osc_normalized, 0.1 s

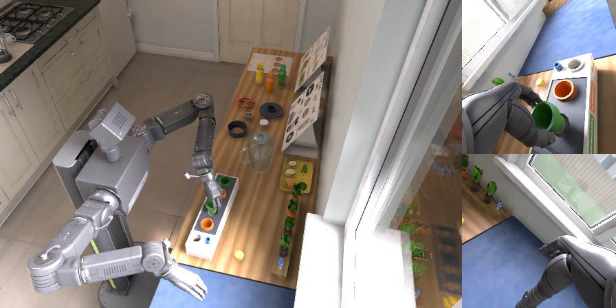R 468 -362 1112, 0 0 -100, 100 0 0, 81, tips 13 -10 103, 18 89 104, 3 90 105, -11 90 102, -24 88 86. L 416 75 983, 1 1 -100, -71 71 0, 47, tips 13 -9 104, 20 -69 105, 5 -69 105, -9 -36 47, -18 -35 42. Base. Camera 738 -881 2306, -17 68 -71, 97 24 0

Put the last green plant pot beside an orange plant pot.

[0.000, 0.000, 0.000, 0.000, 0.000, 0.000, -1.00, 0.000, 0.000, 0.000, 0.000, 0.000, 0.000, 0.000, 0.000, 0.000, 0.000, 0.000, 0.000, 0.000, 0.000, 0.000, -0.001, 0.001, -0.061, 0.000, 0.000, 0.000, 0.20, 0.000, 0.000, 0.000, 0.000, 0.000, 0.000, 0.000, 0.000, 0.000, 0.000, 0.000, 0.000, 0.000, 0.000, 0.000, 0.000, 0.000, 0.000]
